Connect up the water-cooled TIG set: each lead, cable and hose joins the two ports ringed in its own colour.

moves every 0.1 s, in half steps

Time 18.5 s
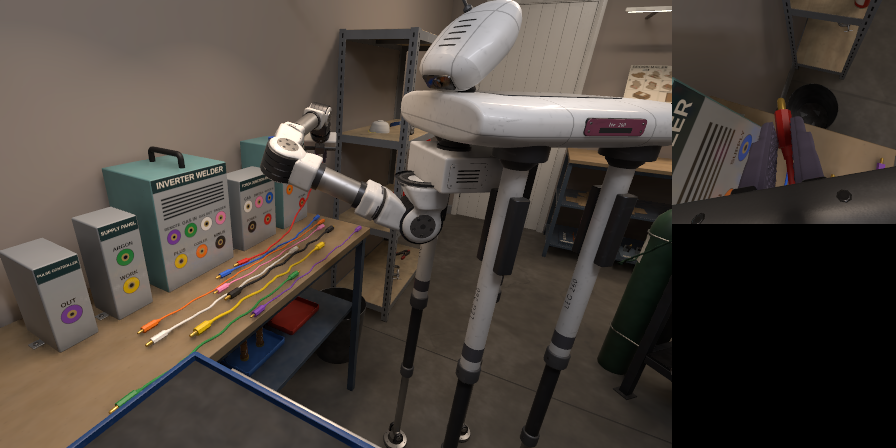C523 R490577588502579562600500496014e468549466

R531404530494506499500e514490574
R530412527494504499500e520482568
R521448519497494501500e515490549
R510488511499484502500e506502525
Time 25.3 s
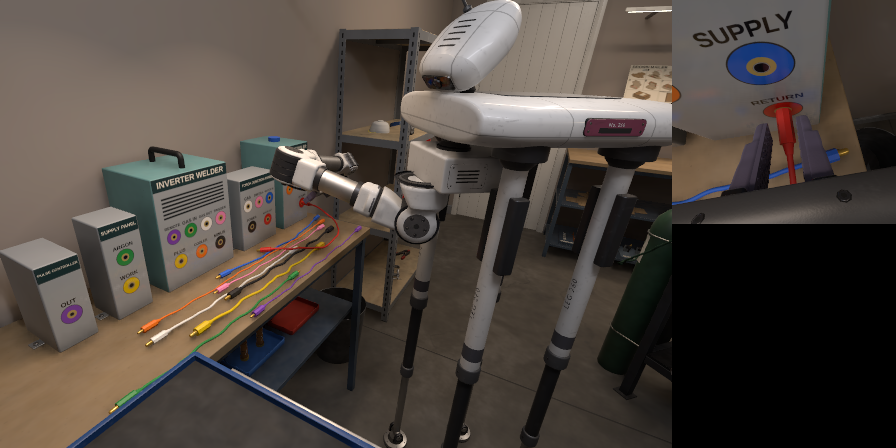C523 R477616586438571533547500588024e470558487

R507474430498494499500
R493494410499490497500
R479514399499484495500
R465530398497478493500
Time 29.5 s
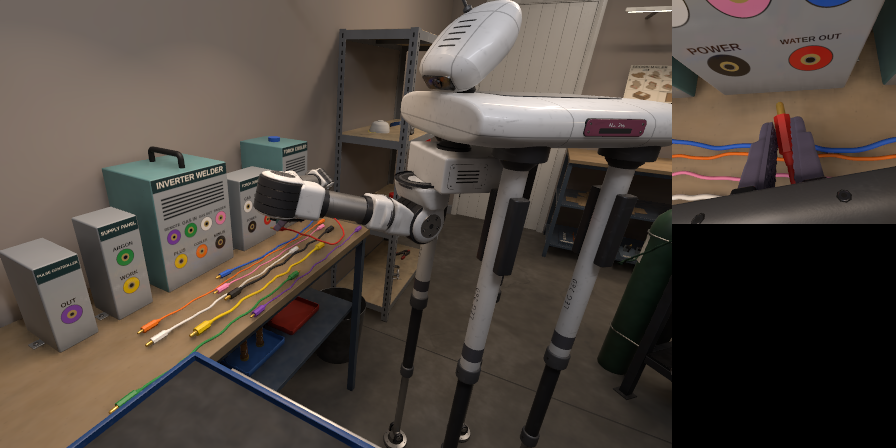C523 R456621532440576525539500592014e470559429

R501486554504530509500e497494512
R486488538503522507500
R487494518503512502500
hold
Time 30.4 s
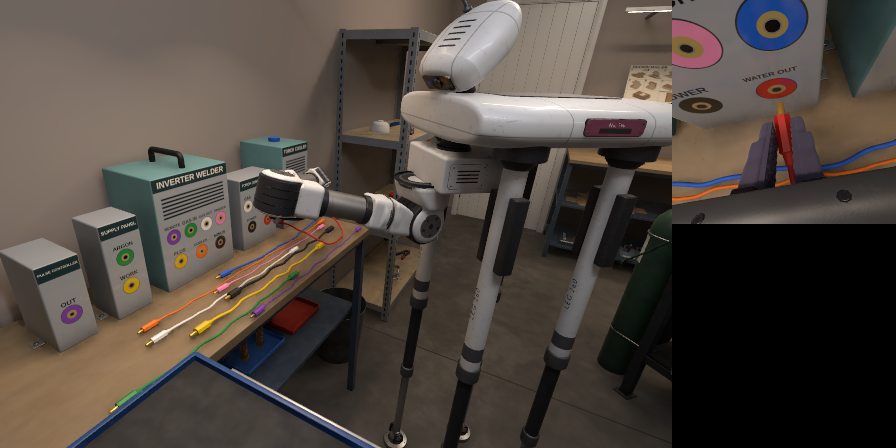C523 R454619539441573535551500586014e470559430

R482500510
R485500510
R486500508
R490500506
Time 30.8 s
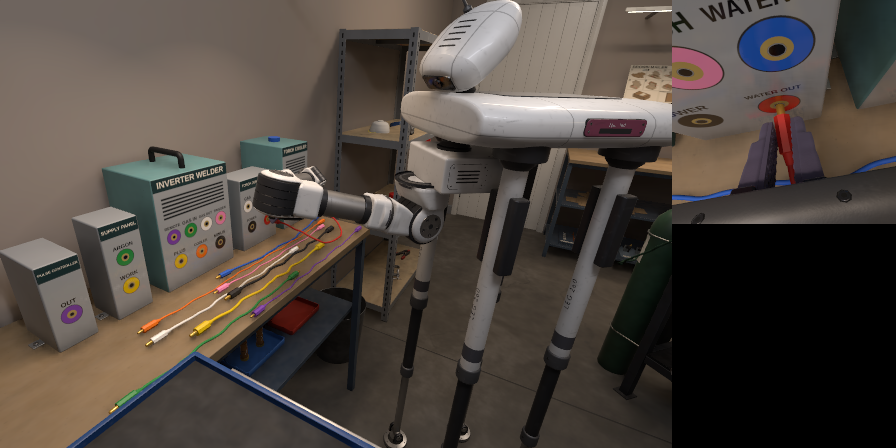C523 R450619541441573535551500586014e469560432

R492500505
R493500503
hold
R493500503
R492500505
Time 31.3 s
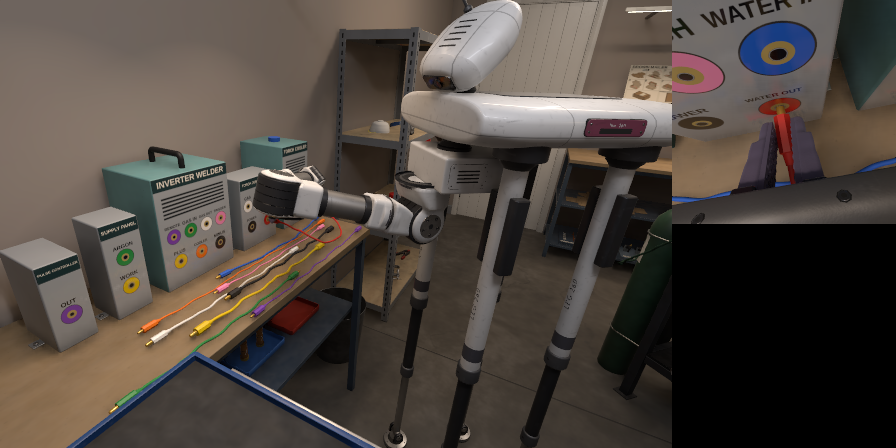C523 R450619541441573535551500586014e469560432

R489500507
R482500510
R479500511
R475500515
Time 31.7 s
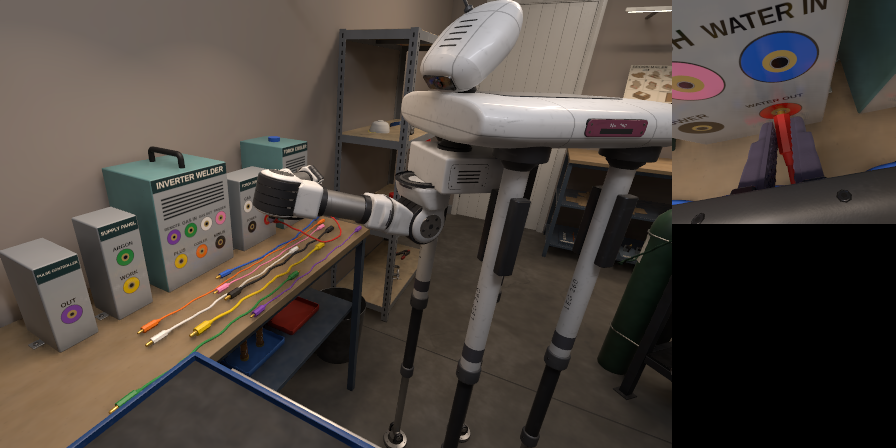C523 R449619541442574534551500586014e469560433

R471500518
R468502518
R472500516
hold
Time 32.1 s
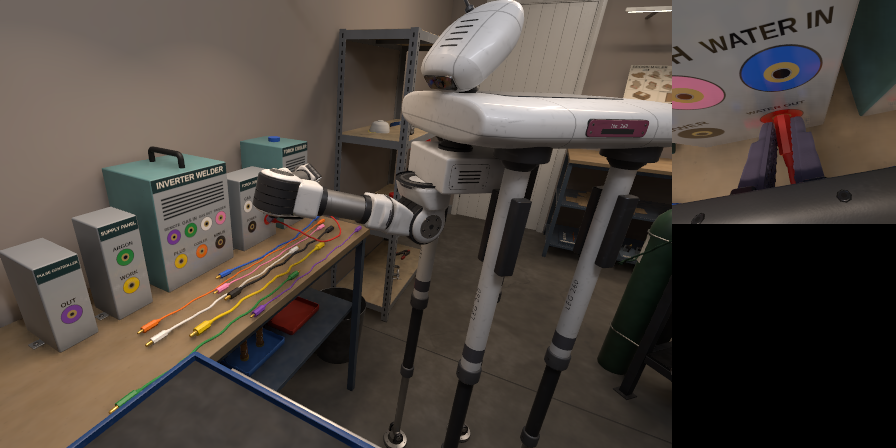C523 R448619542443575533551501586014e469560434

hold
R489500507
R500500500
R503500499
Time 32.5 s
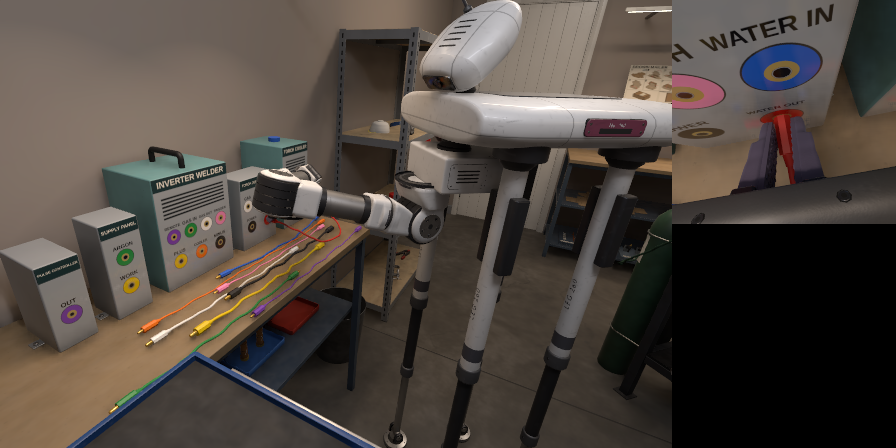C523 R448619542442574534551500586014e469560433

R503500499
hold
hold
R503500499500502500510
hold
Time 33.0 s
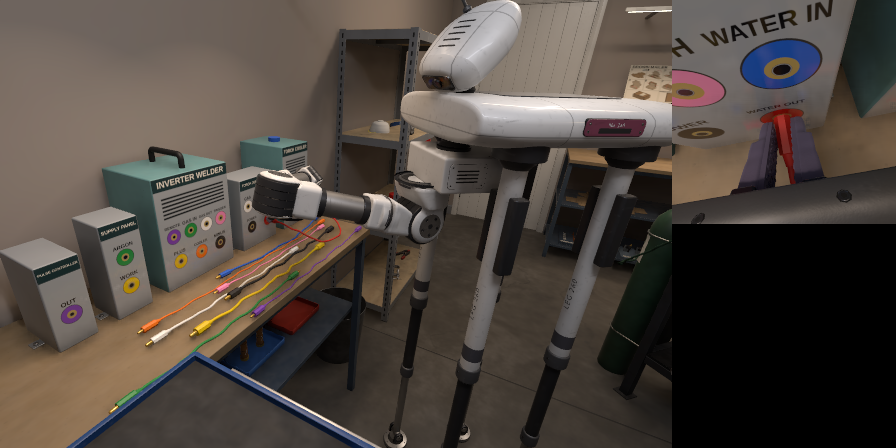C523 R448619542441573535551500586014e469560432

hold
hold
hold
hold
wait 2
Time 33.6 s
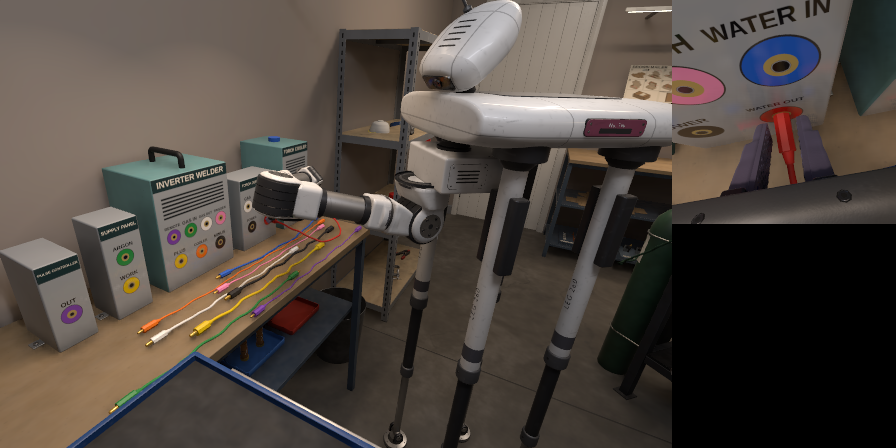C523 R448619542441573535552500586024e469560432

R505484499
R512468491500498500500
R515458474500488500500e513466489
R514454457498476499500e516458484
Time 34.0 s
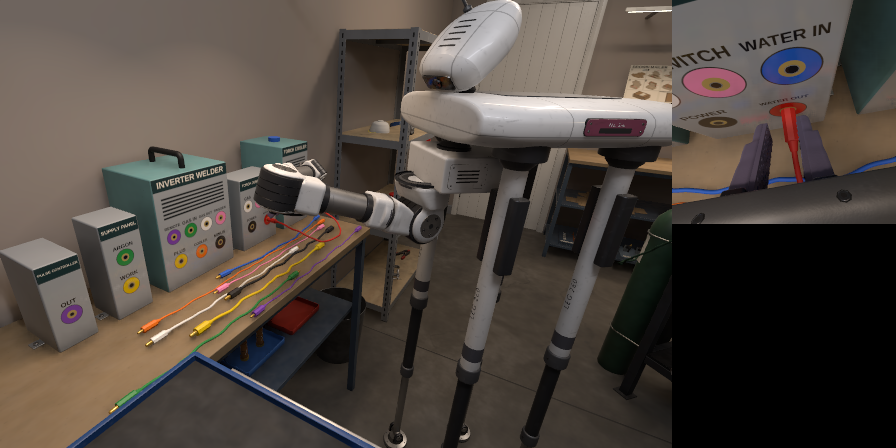C523 R451612538439573532546500589024e470556431

R511460446499468497500e513476487
R510472441499466497500e504508486
R505480440499464497500e501512487
R502484441500462496500
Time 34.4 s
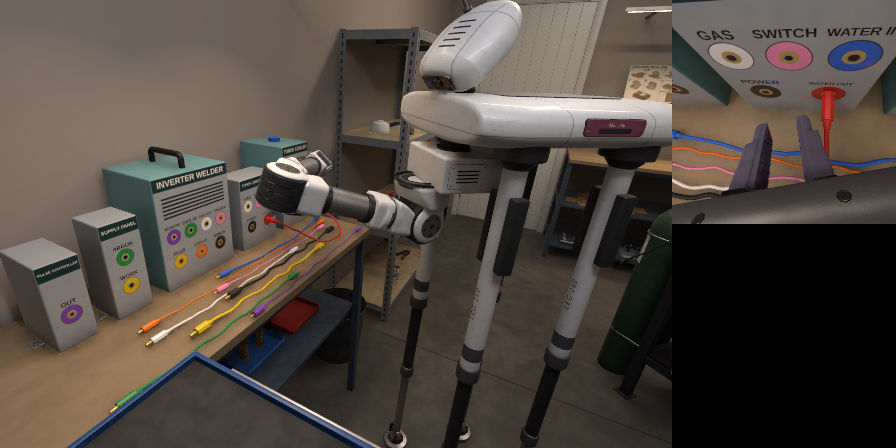C523 R452607527435574518526499597024e472555427

R500490444500462496500
R497498447499464497500
R493510449499464497500
R491518453500462496500
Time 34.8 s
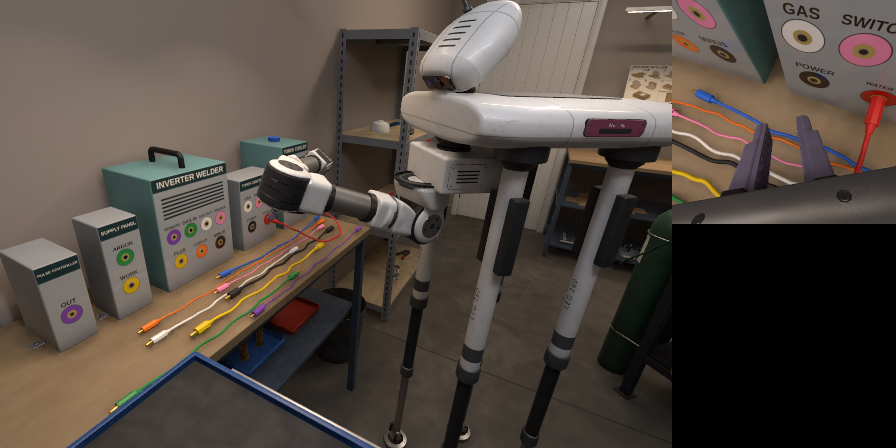C523 R451607514435576498495498600024e473553426

R489526456500462496500
R485532459499464497500e500494504
R482538459499464497500e498496503
R480540460502464497500e495510504
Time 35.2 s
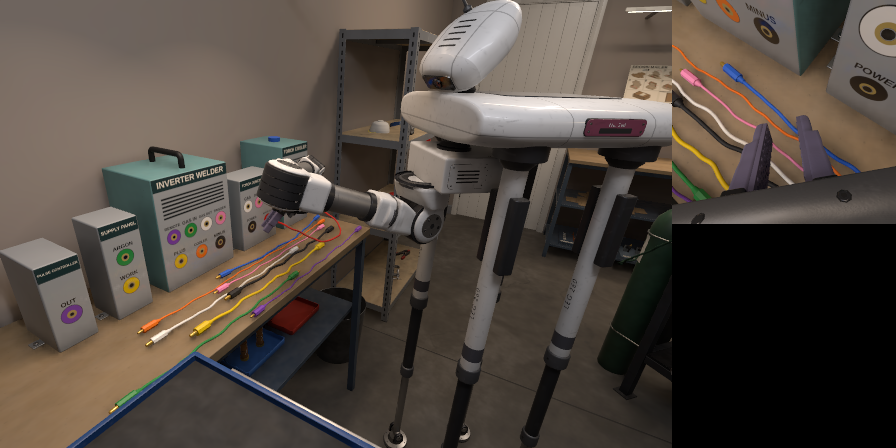C523 R448614505440578481468498595024e473553426

R477540461502464497500
R472536460502462497500
R471528459501462498500
R469522458501464498500
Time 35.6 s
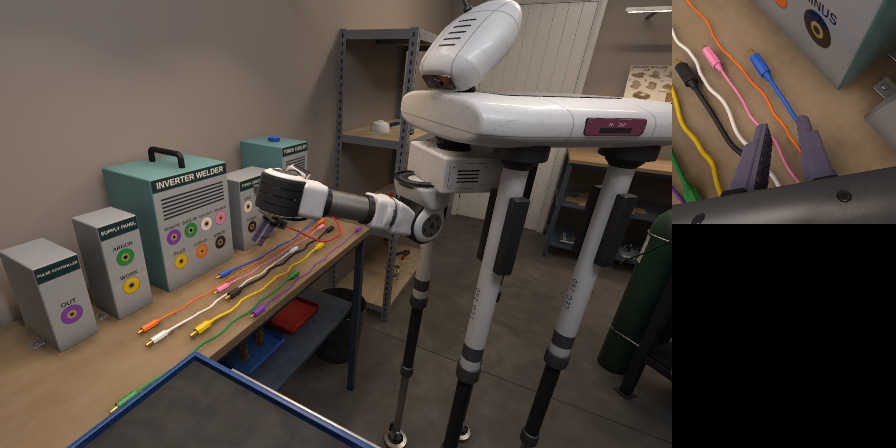C523 R442621497449579467443498582024e472557426

R467516457504464498500e502506492
R466510456504464498500e505496491
R461502456503464499500
R460498458503464499500
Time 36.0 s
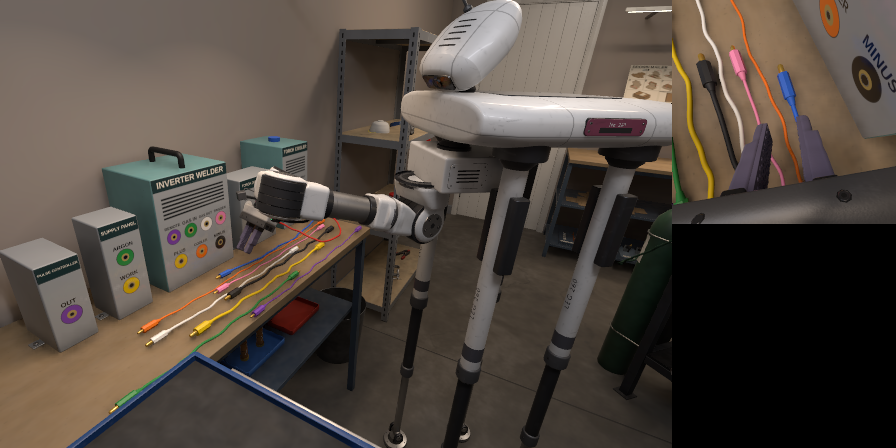C523 R434623487460581457423496564024e472558424

R464496462503470499500
R472496472501478498500
R484498484500488500500
R494500494500496500500
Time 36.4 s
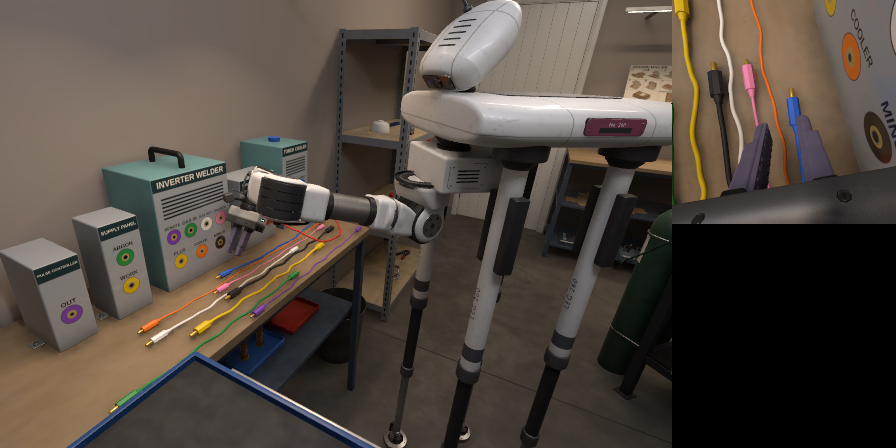C523 R429622482467582453415496553024e473559423

hold
hold
R493508496500504500500
R484520493498508499500
